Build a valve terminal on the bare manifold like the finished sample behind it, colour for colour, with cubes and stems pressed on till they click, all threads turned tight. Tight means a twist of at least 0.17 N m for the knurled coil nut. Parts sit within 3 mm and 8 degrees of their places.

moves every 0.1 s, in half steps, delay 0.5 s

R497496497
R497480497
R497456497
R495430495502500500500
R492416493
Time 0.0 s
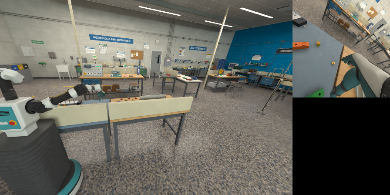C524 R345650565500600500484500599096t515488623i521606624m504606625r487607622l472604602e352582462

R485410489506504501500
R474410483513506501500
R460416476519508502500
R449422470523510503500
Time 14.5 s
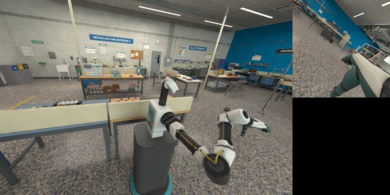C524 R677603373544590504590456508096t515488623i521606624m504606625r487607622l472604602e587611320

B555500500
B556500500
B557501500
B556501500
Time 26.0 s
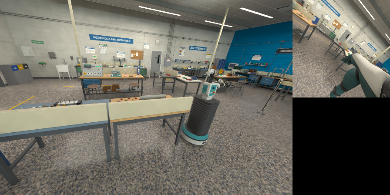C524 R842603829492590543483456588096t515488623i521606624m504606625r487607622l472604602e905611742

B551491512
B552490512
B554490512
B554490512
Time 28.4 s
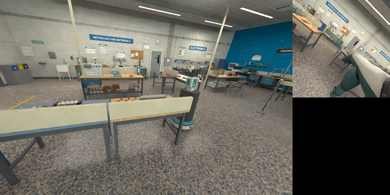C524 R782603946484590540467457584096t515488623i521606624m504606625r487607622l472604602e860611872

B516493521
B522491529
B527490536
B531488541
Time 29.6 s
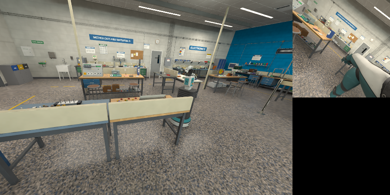C524 R743603971476590537451456575096t515488623i521606624m504606625r487607622l472604602e834610915

B554481572
B554481572
B555481573
B554481573
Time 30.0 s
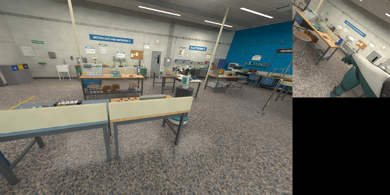C524 R704603987470590531437457565096t515488623i521606624m504606625r487607622l472604602e804610949

B552481570
B551482568
B548483564
B546483562
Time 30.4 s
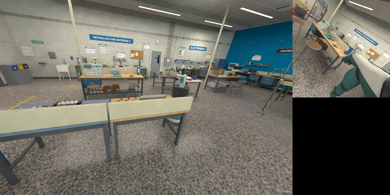C524 R656603994464590524425456549096t515488623i521606624m504606625r487607622l472604602e762610979

B542484557
B539486553
B535487547
B530488541
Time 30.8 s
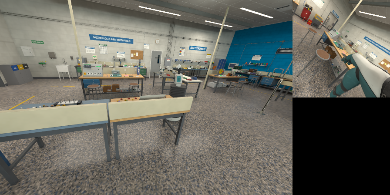C524 R609604992459590515416457532096t515488623i521606624m504606625r487607622l472604602e716610999

B526489536
B521492529
B517494522
B512495515
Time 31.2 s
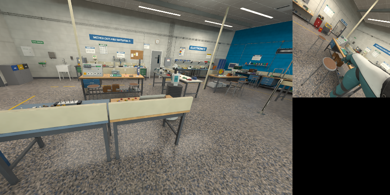C524 R571603982457590508411457517096t515488623i521606624m504606625r487607622l472604602e676610999

B506497509
hold
hold
hold
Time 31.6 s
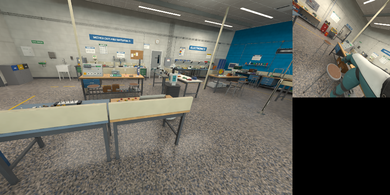C524 R548603972457590503410457507096t515488623i521606624m504606625r487607622l472604602e650610999

hold
hold
hold
hold
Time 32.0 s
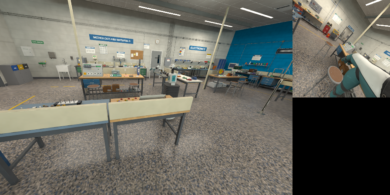C524 R542603969457590502410457504096t515488623i521606624m504606625r487607622l472604602e642610999

hold
hold
hold
hold
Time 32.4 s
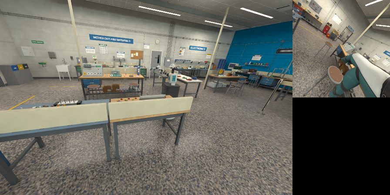C524 R543603969456590502410456504096t515488623i521606624m504606625r487607622l472604602e642610999

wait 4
B504499501
B510497502
B515495503
B520493503
B526492504
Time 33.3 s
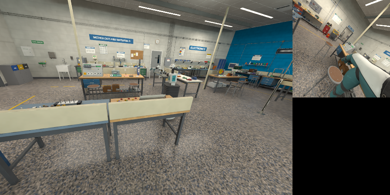C524 R543603969456590502410456504096t515488623i521606624m504606625r487607622l472604602e642610999

B531491505
B535489507
B538488507
B542487508
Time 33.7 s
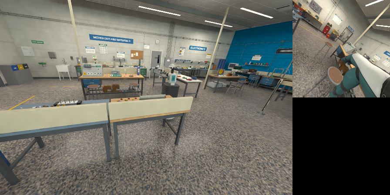C524 R538603969456590502410456503096t515488623i521606624m504606625r487607622l472604602e638611999

B546486508
B549485509
B550485509
B552484510
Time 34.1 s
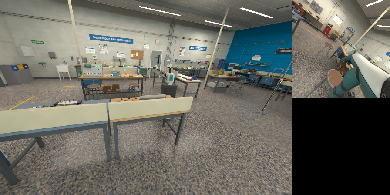C524 R522603969456590501410456502096t515488623i521606624m504606625r487607622l472604602e622611999

B553484510
B554483509
B553483509
B553484510
